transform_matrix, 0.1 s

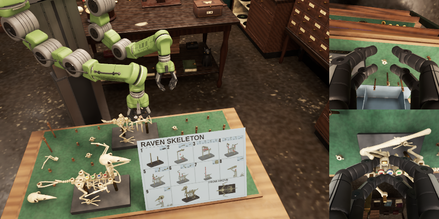R 604 50 206, -13 1 -99, -47 -88 6, 10, tips 18 -12 146, 18 14 146, -18 6 145, -18 -4 146. L 489 300 182, 19 -9 -98, 44 90 0, 24, tips 18 20 147, 18 -20 146, -18 -19 146, -18 19 146. Base. Camera 1314 -307 979, -59 42 -69, 61 79 -4
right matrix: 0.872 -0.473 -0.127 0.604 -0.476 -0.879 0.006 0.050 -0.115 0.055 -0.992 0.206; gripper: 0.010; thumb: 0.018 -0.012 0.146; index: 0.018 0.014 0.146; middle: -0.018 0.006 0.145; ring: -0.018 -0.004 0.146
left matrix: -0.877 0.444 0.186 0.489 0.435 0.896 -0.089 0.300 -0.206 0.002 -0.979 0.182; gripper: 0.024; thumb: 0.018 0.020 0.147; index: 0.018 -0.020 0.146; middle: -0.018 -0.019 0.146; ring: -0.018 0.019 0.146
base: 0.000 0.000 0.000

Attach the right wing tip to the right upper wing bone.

right matrix: 0.871 -0.473 -0.136 0.605 -0.474 -0.880 0.026 0.049 -0.132 0.042 -0.990 0.204; gripper: 0.000; thumb: 0.018 0.006 0.136; index: 0.018 -0.015 0.131; middle: -0.018 -0.020 0.130; ring: -0.018 0.021 0.129
left matrix: -0.877 0.444 0.185 0.489 0.435 0.896 -0.089 0.300 -0.205 0.003 -0.979 0.182; middle: -0.018 -0.020 0.146; ring: -0.018 0.020 0.146
